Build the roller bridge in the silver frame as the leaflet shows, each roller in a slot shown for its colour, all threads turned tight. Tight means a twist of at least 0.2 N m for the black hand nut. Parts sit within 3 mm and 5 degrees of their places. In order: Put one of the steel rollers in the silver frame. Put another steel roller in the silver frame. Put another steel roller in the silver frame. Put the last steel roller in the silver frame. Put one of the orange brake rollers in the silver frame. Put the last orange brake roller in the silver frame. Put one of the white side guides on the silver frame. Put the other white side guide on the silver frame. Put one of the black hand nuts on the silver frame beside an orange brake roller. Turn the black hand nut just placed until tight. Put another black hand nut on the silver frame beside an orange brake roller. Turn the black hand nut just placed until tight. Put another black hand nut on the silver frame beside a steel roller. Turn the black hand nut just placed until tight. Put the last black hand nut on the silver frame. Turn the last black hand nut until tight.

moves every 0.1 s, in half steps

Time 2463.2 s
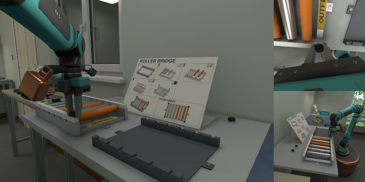C510 R445546394500600500591500458025

R501498498500514500500
R501498498500520500500
R501498498502520499500
hold
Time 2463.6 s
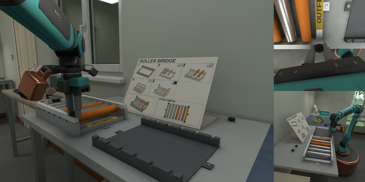C510 R445546394501600501586500449025

R499498496500508500500
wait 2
R499498498500500500500
R499498498500502500500
R499498498500506500500
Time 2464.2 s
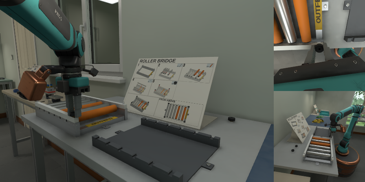C510 R445546394501600500585500447025

R499498498500514500500
R501498498500518500500
R501498498500520500500
hold
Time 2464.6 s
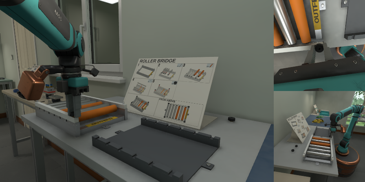C510 R445546394501600500580500440025

hold
hold
hold
R501498498500502500510
R501498498500502500509
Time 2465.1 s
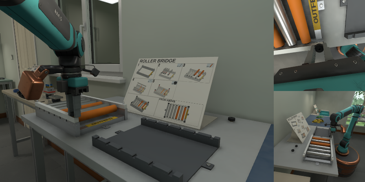C510 R445546394501600500578500438024

hold
hold
R499498498500486500500
R499496498500460500500
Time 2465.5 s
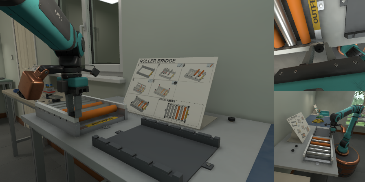C510 R445546394501600500579499439033

R499496498500436500500
R501496498502422501500
R501498498500434500500
R501498498500458500500
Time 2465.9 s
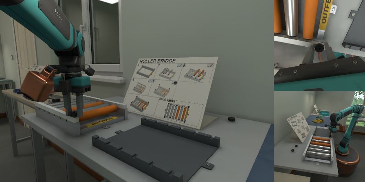C510 R445546394500600501597500474033

R501498498500484500467
hold
hold
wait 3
R501498498500508500500
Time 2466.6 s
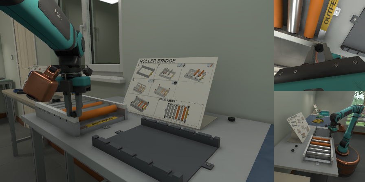C510 R445546394500600501598500482024

R501498498500516500500
R501498498500524500500
R501498498500526500500
R501498498500526500500
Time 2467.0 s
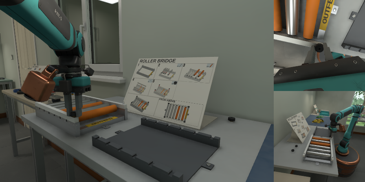C510 R445546394500600500596500472025

R501498498500524500500
hold
hold
hold
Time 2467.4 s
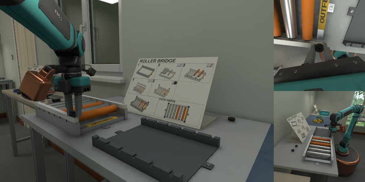C510 R445546394500600500593500462025

hold
R501498498500510500500
R501498498500516500500
R501498498500520500500
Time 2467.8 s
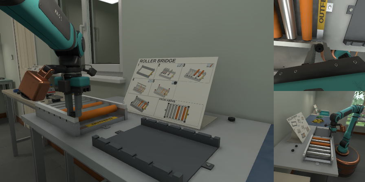C510 R445546394500600500590500457025

R501498498500520500500
hold
hold
R499498498502504499500
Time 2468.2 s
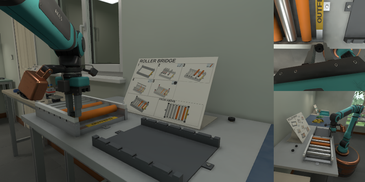C510 R445546394500600500587500451025

hold
hold
hold
R499498498500506500500
R501498498500514500500
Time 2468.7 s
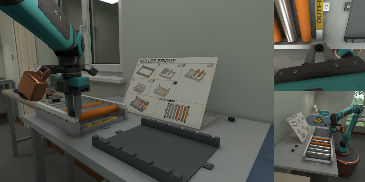C510 R445546394501600501587500450025

R501498498499520502500
R501498498499520502500
R499498498500514500500
hold
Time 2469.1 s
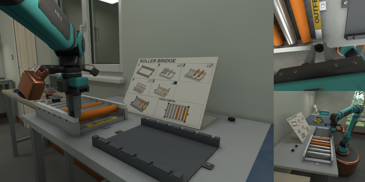C510 R445546394500600501581500441025

hold
hold
R499498498500500500510
R499498498500500500508
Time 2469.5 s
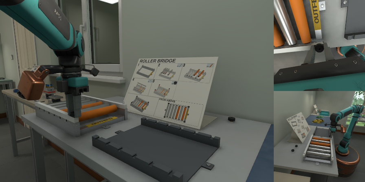C510 R445546394501600501580500440035

hold
R501498498
R501498498500496500500
R501498498500474500500
R501496498500450500500
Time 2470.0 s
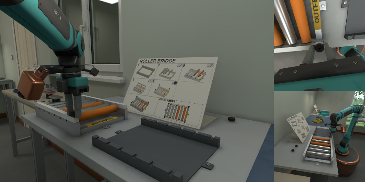C510 R445546394501600501583500443032

R501496498500432500500
R501498498500428500500
R501498498500448500500
R501498498500474500467
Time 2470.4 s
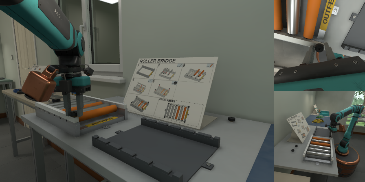C510 R445546394500600501598500479032

hold
hold
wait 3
R501498498500508500500
R501498498500516500500
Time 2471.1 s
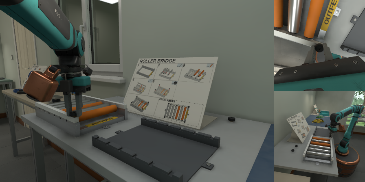C510 R445546394500600501598500482024

R501498498500522500500
R501498498500524500500
R501498498500526500500
R501498498500524500500
